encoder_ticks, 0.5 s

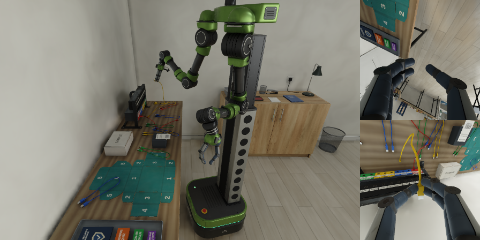R joints 58 17 111 -1 -98 -133, 398 -610 1193, 39 23 -89, 8 96 28, 6, tips 0 -11 145, 12 11 146, -12 13 147. L joints 33 -23 128 -28 -111 -35, 281 427 1050, 33 34 -88, -94 6 -33, 22, tips 0 20 146, 12 -19 147, -12 -19 147. Torso joints 836. Base. Camera 598 1172 1706, -20 -86 -46, -97 23 -1
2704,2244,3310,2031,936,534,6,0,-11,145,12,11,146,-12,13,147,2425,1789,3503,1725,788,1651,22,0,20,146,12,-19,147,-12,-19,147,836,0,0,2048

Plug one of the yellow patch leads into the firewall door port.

2881,2338,3390,2276,831,365,0,0,3,139,12,0,142,-12,0,142,2425,1789,3503,1725,788,1651,22,0,20,146,12,-19,147,-12,-19,147,836,0,0,2048
